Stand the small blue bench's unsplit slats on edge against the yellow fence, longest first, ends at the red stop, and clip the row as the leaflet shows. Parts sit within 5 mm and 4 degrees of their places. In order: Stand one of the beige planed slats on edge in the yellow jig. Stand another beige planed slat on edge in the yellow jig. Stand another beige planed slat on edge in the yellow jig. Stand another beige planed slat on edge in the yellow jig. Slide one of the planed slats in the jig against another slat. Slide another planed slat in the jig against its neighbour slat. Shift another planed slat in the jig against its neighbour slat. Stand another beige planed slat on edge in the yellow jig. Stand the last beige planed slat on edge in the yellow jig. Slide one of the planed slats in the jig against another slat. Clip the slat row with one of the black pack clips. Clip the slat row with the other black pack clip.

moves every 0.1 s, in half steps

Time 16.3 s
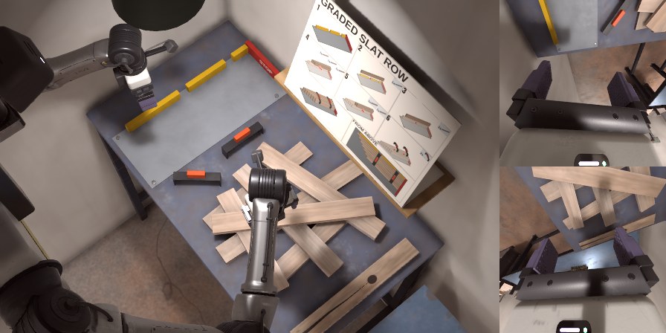C565 R499876402503600509590493542094e485841318 L422868478506600497536495407094e344852470

R500500500500500500478 L500500500500500500460
R507502495504490501500 L513506495500504492460e496498501
R515504489511472504500 L536514487499510477460e489498504
R527506477520450504500 L561524474499518459500e485508493
R540510468531430500500 L581532466500528443460e486526472
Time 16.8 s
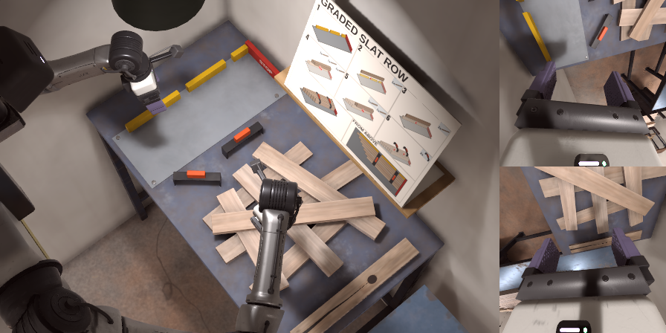C565 R502877400498599517580491560088e486839312 L429871476522598496527490404080e343853469

R547512461538418494500 L588534462504534433460
R547514461540416486500 L582532462511538429462
R543514462540418478500 L568524468520540429500
R541514464541422470500 L557520472524540427500
R539514463539426461500 L550516470525536430500e474526458
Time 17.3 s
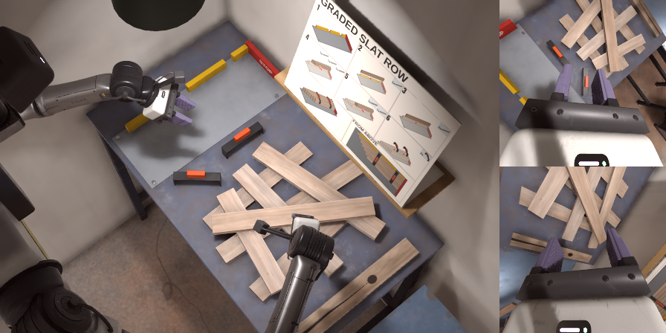C565 R516881388489587549507452587072e485836294 L451879466577563487482501402033e336861460

R536514465536430455500 L544514469525530432500e483522464
R534514466533436454500 L537510469524524438500
R528512473526448455500 L530508476519514449500
R521510478521456458500 L523504480513508458500
R519510478517460459500 L521504480512506464500e512516474
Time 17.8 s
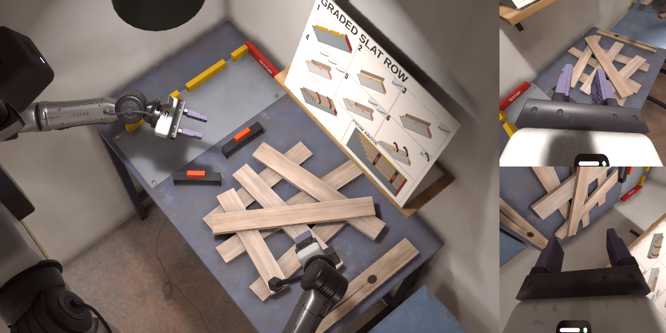C565 R523884381492577564449442563072e482835284 L459881459595526481474528408033e335863455

R522510474517458450500 L523504478508500463500e524540425
R525512469520450437500 L531502470499490459500e542556372
R528516465518446424500 L534498466489480457500e558554339
R530516468512448415500 L536494467474470460500
R527516469505450409500 L535492473456464466500
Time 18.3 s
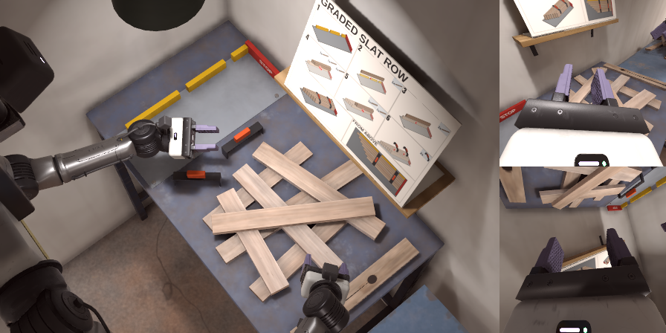C565 R530888372508566575402492517072e477837277 L468880451599486498501523403033e347875422

R527516469496452403500 L534490477442466475500
R527516469489458399500 L535486479433470488500
R526516473481466400500 L539482480426474502500
R524514476476472405500e481508482 L542478476432478514500
R521510480473480416500e465530490 L537476473454478525500e492504564
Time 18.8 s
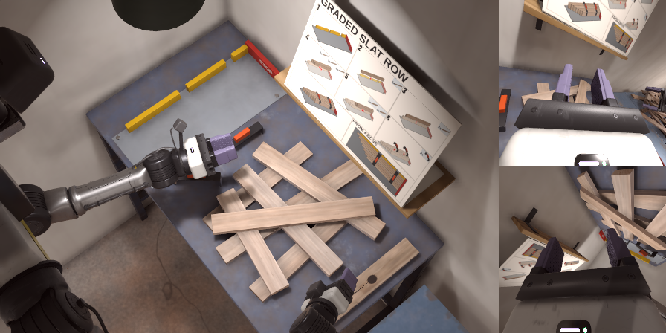C565 R538892365539557572434572478072e472838271 L478876444595494532528465411033e357874402

R518508481473488427500e449550499 L531476472474480533500e504498585
R517506479464494431500e424578518 L532478466483488539500e526488589
R520502474451500434500e403598540 L536478459482496543500
R517502469441508440500e404592555 L533474460478504544500
R514496464433518451500e421574561 L536470457471516541500
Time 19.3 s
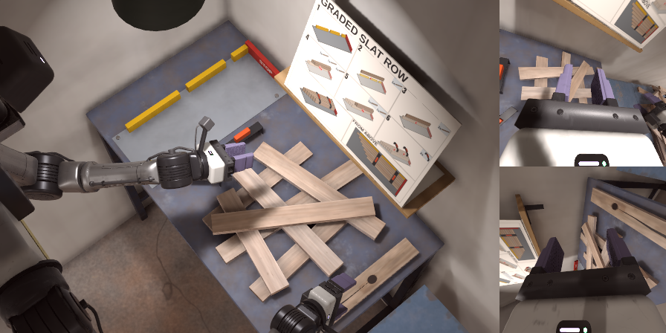C565 R541892359567551554481582446072e453858277 L486870435588531535546463419033e366871422

R512488462428526462500e445554564 L536468455464526533500
R508482463425530476500e473536560 L534468458462534526500
R502476464424530490500e501518551 L532470458457540517500
R500470463423530504500e528502543 L529470459456544505500
R498468463427526515500e543490536 L526472463460542495500
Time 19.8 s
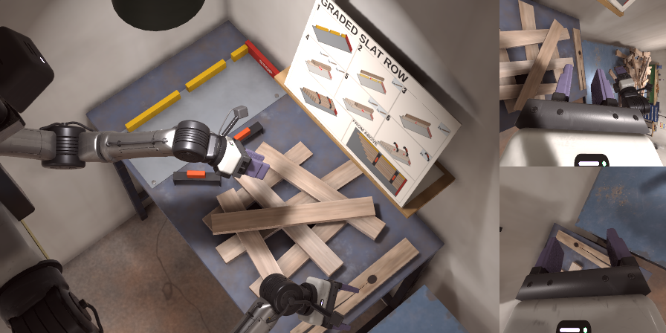C565 R543886348582557492473525407072e448865291 L496861422583553485525440424033e379862436

R497470469442518520500e543486528 L520478474469534491500
R497480477463512519500 L512484482478524489500
R498490489483506511500 L506492493
L500500500497504497500
L500500500
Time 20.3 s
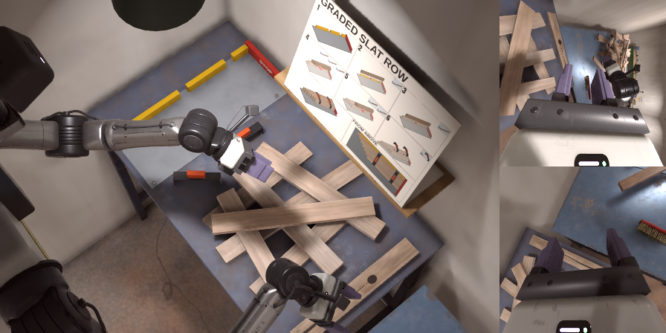C565 R542883344575561473466500406072e454863295 L498858418582545466510429430033e381858442

hold
B500500502
B500500511
B500500525
B500500539
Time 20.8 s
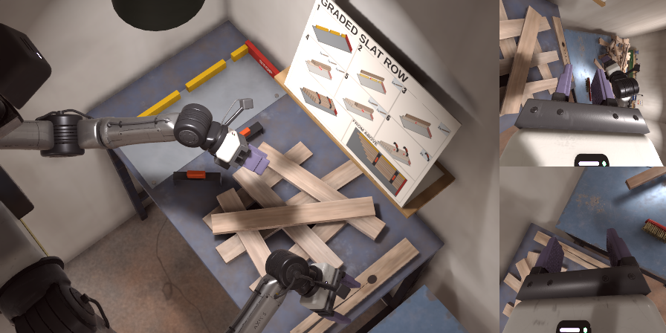C565 R543883353576561477470500405072e457863298 L495858425584545470514429431033e378858443

B500500551
B500500561
B500500568
B500500572
B500500573
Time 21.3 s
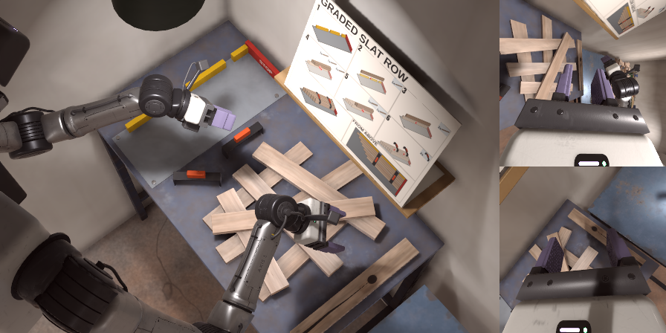C565 R538883396579561496494500400072e467863320 L474858454589545492530429436033e358858443

B500500571
B500500565
B500500556
R500500498 B500500545
B500500532
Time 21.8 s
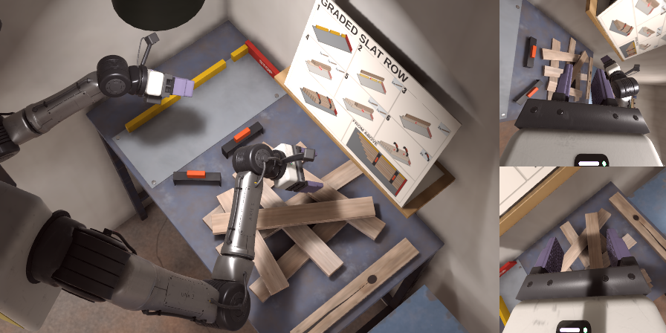C565 R525883431578561513516500401072e473863344 L450858475588545511543429444033e338858439

B500500518
hold
hold
hold
hold
hold
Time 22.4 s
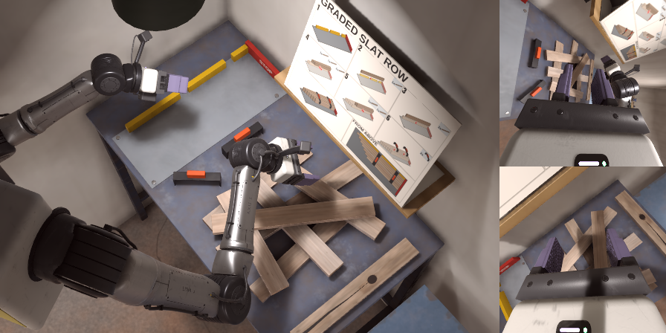C565 R524883434578561514518501402072e473863348 L448858476588545512544429445033e335858438

R500502500 L500502500
R500510500e500510500 L500510500e500510500
R500524500e500524500 L500524500e500524500
R500536500e500536500 L500536500e500536500
R500546500e498542500 L500546500e498542500
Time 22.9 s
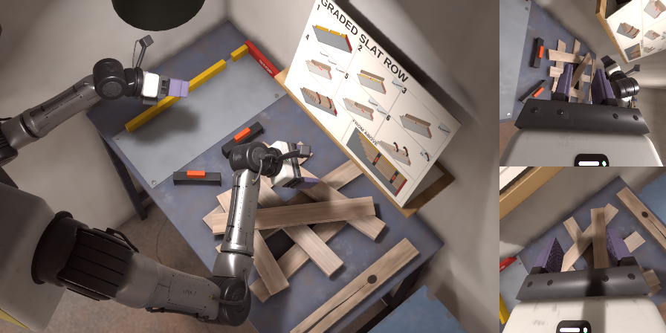C565 R524888434578561514518500402072e473868348 L448863476588545512544429445033e335863438

R500552500e498544500 L500552500e498544498
R498550500e498542500 L498550500e498544498
R500540500e500540500 L500540500e500540500
R500538500e500540500 L500538500e500540502
R500540500e500540500 L500540500e500540500
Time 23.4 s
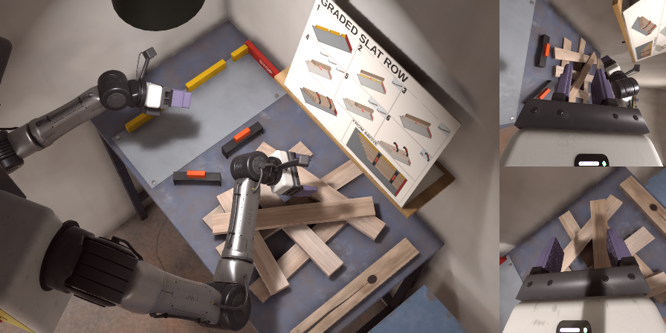C565 R524900434578561514518501402072e472879348 L448876477588545513544429445033e335874437

R500542500e500540500 L500542500e500540500
R500540500e500540500 L500540500e500540500
R500540500e500540500 L500538500e500540500
R500538500e500540500 L500538500e500540500
R500540500e500540500 L500540500e500540500
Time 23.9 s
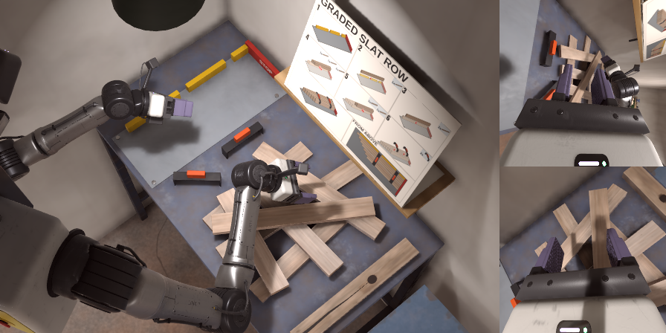C565 R524912434578561514518500402072e472890348 L448888476588545513544429445033e335885437

R500538500e502540500 L500538500e500540500
R500538500e502540500 L500538500e500540500
R500536500e502540500 L500536500e502540500
R500530500e502540500 L500530500e502538502
R500516500e502528500 L500518500e502526502
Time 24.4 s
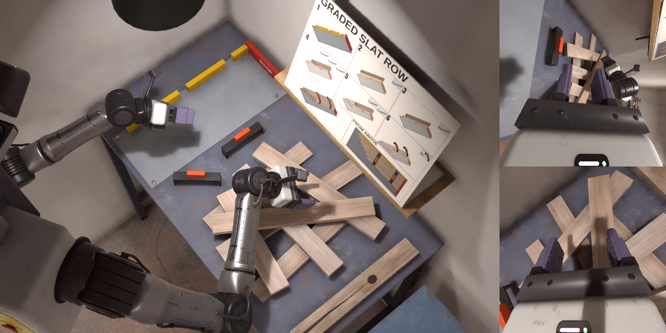C565 R524922434578561514518500402072e473901348 L448897476588545512544429445033e335896438

hold
hold
hold
hold
hold
R508506490500502500500 L500500500
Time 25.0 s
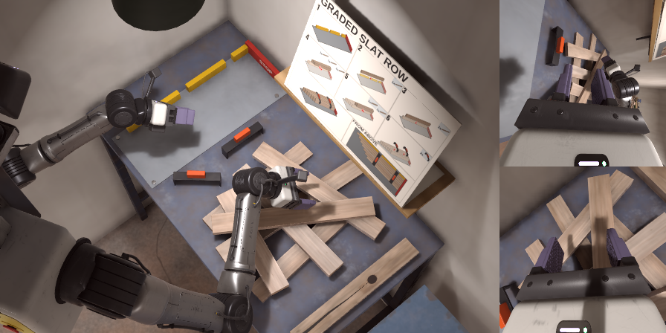C565 R524922434578561514518501402072e473902348 L448897476588545512544429445033e335897438

R517514477500504500500
R528522465500506500500
R535530463498508500500
R535540473498506500500
R528548484500504500500
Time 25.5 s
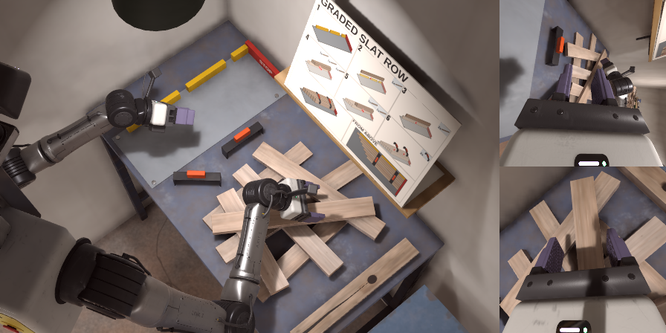C565 R531929427579561510512500401072e474902343 L448897476588545512544429445033e335897438

R518544494
R511536498
R506526501
R504516501
hold
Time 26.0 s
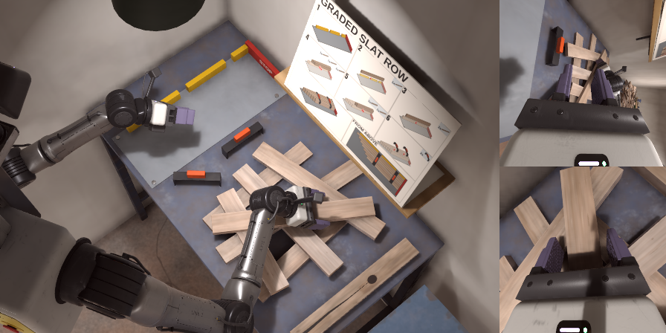C565 R534937426579561509512500401072e473902344 L448897476588545513544429445033e335897438

hold
hold
R500500500500500500470
hold
hold
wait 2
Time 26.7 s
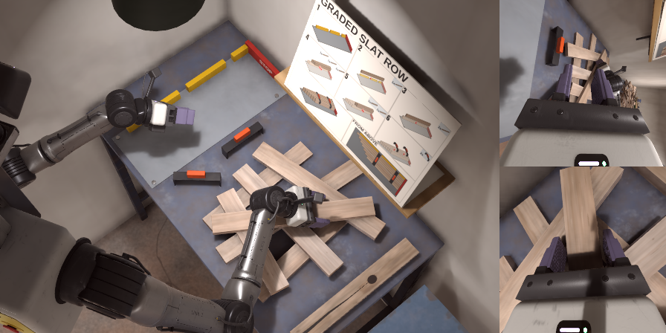C565 R534937426579561509512500401057e473902344 L448897476588545512544429445033e335897438

hold
hold
hold
R500496500
R500486500
R500472502
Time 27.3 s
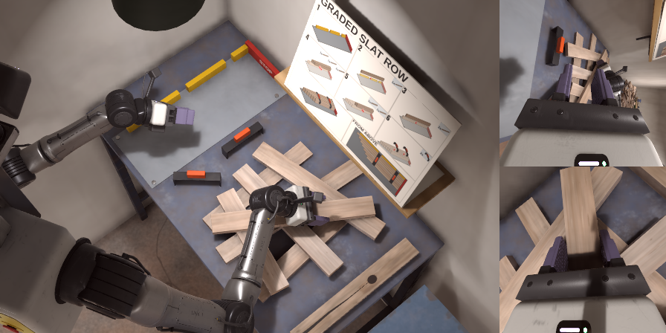C565 R534936426579560509512500401053e474902344 L448897476588545512544429445033e335897438

R497460503
R489452514505496503500
R475452529513492505500
R461456547519486508500e490506508
R448460560524482511500
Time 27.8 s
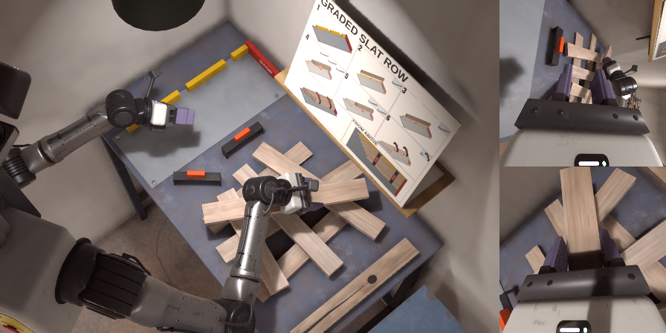C565 R528923434575562522519511403053e474901344 L448897476588545512544429445033e335897438

R443464565526480512500
R443468565526480512500
R445476566528480512500
R442484567528480512500
R439490566528480512500 L502502498
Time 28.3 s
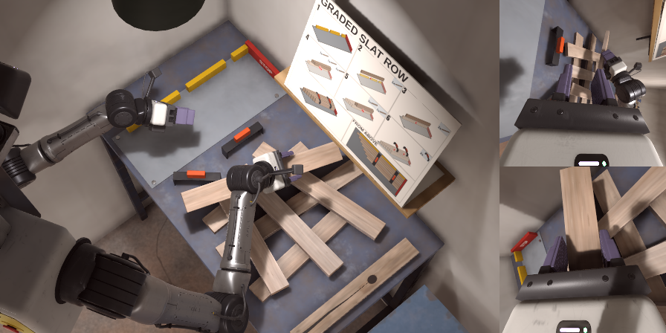C565 R512917452562560551534538414053e470904348 L448897476588545513544429445033e335897438

R436492568528480512500e473512521 L505504495
R438492568528478512500e473512523 L511508486
R438492568530478513500 L519512480
R441492563528480512500 L524516473
R446492560524482511500 L527518471
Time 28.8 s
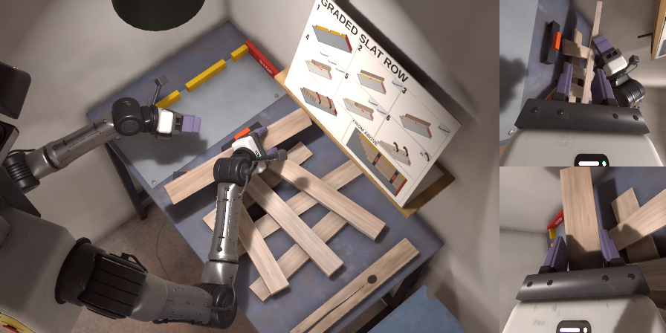C565 R495915470543549576543562435053e464906355 L452900471588545512544429445033e338898435

R454494549520484511500 L522514476
R466496536515488507500 L514508485
R479496520509492504500 L506506491
L503504497
hold
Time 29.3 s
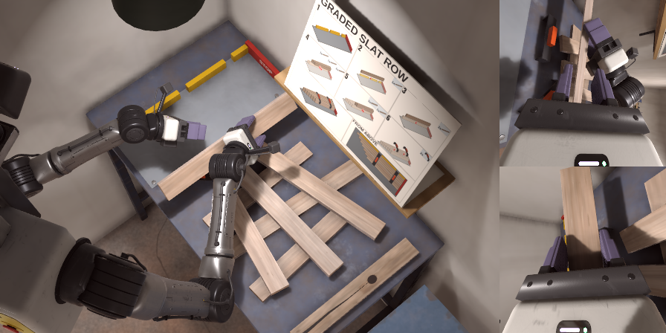C565 R489914477535543583545571445053e462906358 L455902468588545512544429445033e340899433

hold
R500500500
L503504497
R500500500500500502500 L508512490
L516522481
L522532474
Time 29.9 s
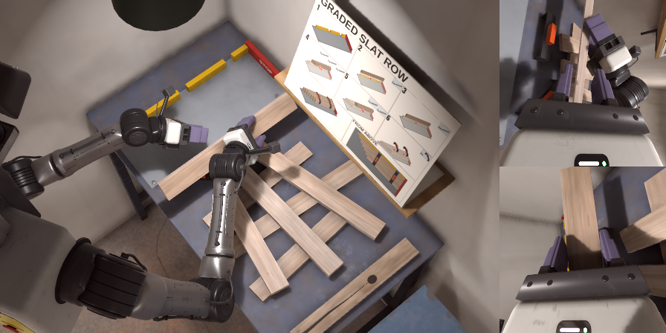C565 R489914477535543583544571445053e462906358 L456904467588545513544429445033e342900431

L522530476
L514522483e513508478
L506512491
hold
L502500500
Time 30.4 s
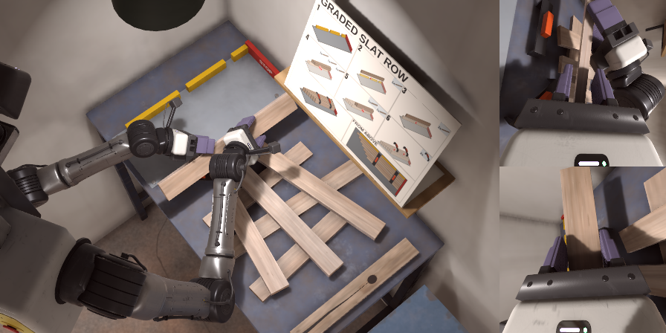C565 R489914477535543583544571445053e463906358 L460910462588545512544429445033e344901427

hold
hold
L500500500500500500474
hold
hold
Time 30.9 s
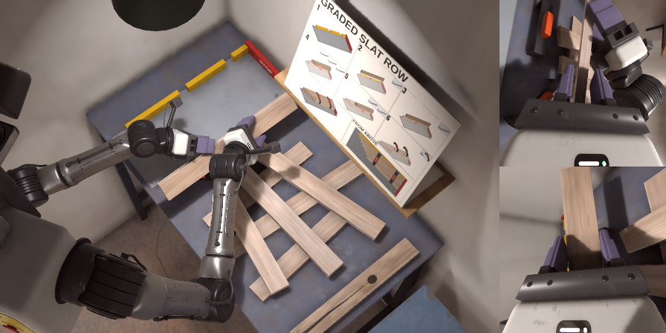C565 R489914477535543583544571445053e463906358 L460910462588545512544429445025e344901427

hold
hold
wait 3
R500500502500500500519 L498500502
R497500503 L497500503
R497500505 L497498505
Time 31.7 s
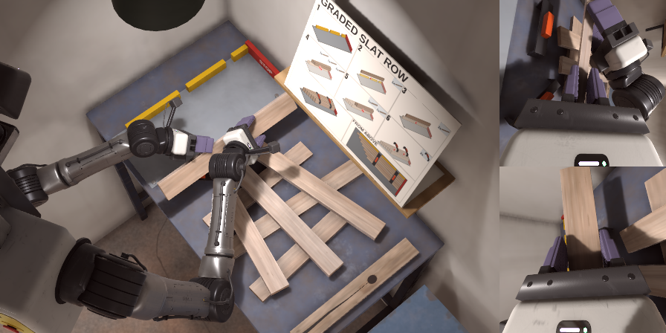C565 R489914477535543583545571445053e462907358 L460910462588545512544429445016e344901427

R497500505 L497498505
R495500505 L496498507
R495498505 L494498507
R500494500 L492498509
R508488493 L492498510
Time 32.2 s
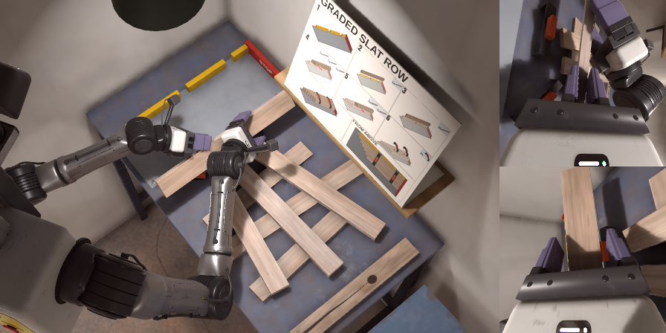C565 R488913478535543583544571445072e462907359 L459910464588546512544429445016e343901428

R518482483498502500500 L494500509502500500500
R524480476496506499500e507498487 L496500509505500503500
R531486472492514500500e499502494 L495502513507500506500
R537498471487520501500e494502501 L492502519511500506500
R543506472484526501500 L490502527514500509500
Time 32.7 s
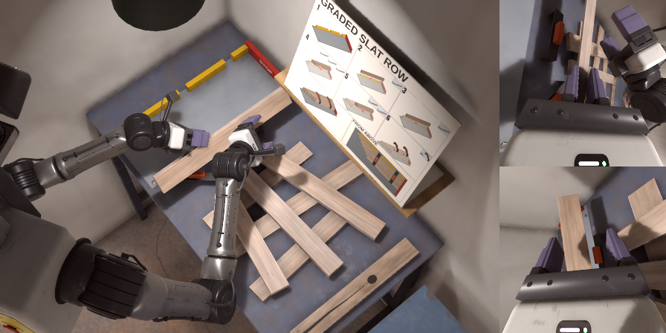C565 R495910472542548577539567437072e463906357 L457911468586549515547434441016e342900431

R545512471480530498500 L489502530516500512500
R548514469478530497500 L487506532517500514500
R546512467478530499500 L487506532517500514500
R546510469480530500500 L487504532517500514500
R543512470482530500500 L487502532518500512500
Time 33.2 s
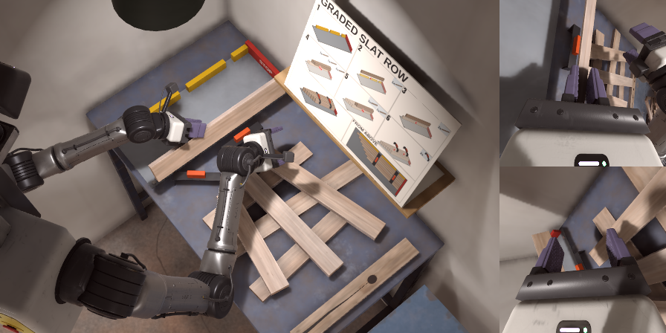C565 R507913463561560552519553417072e462906362 L454912476579556523555451432016e341896436

R541512470482530498500 L487502532518500512500
R539510470480530498500 L487504532517500514500
R541510470480530500500e500494529 L488504534517500514500e502492511
R544510469480530500500e502492529 L487504534517498514500e502492511
R544512467480530500500 L487504532518500512500e499490514
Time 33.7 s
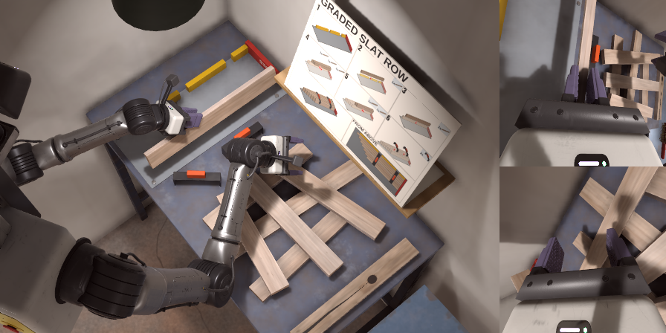C565 R519916455572566521494536407072e462904368 L450913485571562533560471426016e341893440

R544514467480530500500 L487504534518500512500
R542518468480530500500 L483508539515500514500
R539518470480530498500 L482510543515500514500
R537520469480528498500 L482512545516500512500
R537520469482528500500 L482514545514500509500e495482522
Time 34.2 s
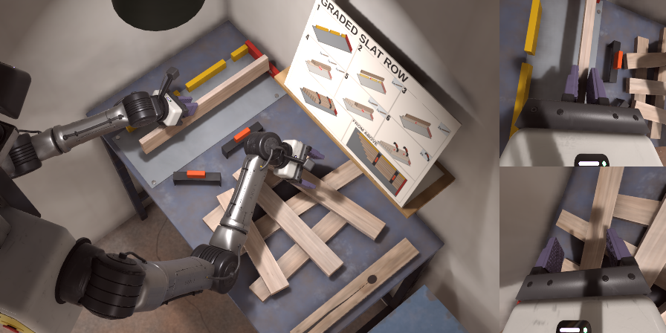C565 R529921447574567491471521407072e466900376 L446916495564564542562488423016e341890445

R540520468482530500500 L483514541512500509500e492476527
R539520470480530500500 L486512538509500508500e495480523
R539520470480528500500 L490508527507500506500e499490512
R535518471482526500500 L495506513
R525512477488520499500 L497502505
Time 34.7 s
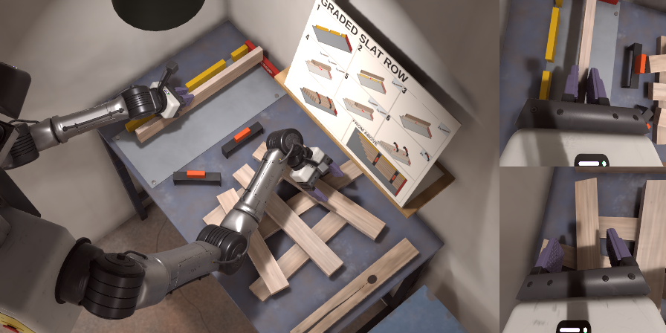C565 R541927437566562457444503417072e470892386 L442919504559565548563500422016e340885450

R513508486492512498500
R505504495496506499500
hold
hold
hold
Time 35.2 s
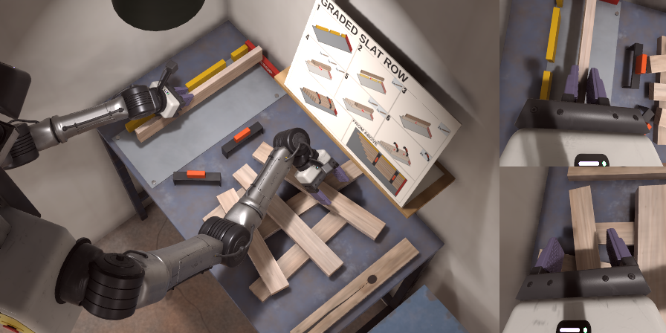C565 R542928435564559451439500420072e472889388 L442919505559565548563500422016e340885450

R502506498 L502514500502500498500
R505514497 L504532501
R512524492 L502544498
R514534491 L500544498
R515538489 L500544500
